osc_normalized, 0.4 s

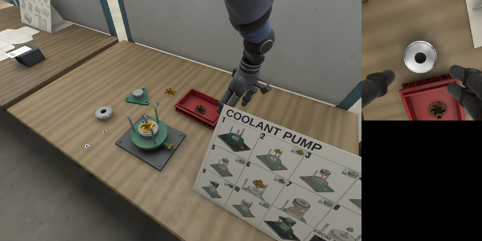R 35 -1103 98, 1 0 -100, 6 100 0, 84, tips 0 -54 177, 15 52 178, -15 53 178. Base. Camera -190 -650 590, 50 -40 -77, -65 -76 -2

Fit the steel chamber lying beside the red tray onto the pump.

[-0.077, -0.020, -0.193, 0.000, 0.000, 0.000, -0.10, 0.000, 0.000, 0.000, 0.000, 0.000, 0.000, 0.000, 0.000, 0.000, 0.000, 0.000, 0.000]
